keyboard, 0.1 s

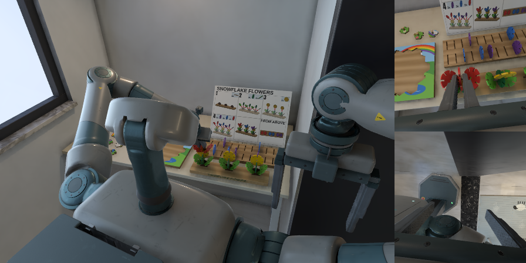R 205 424 346, 0 100 0, 90 0 -44, 128. L -15 690 962, 18 82 54, 95 0 -31, 12. Base. Camera 845, -3 54 84, 100 5 0

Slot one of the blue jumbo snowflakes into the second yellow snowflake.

L> d1 r17
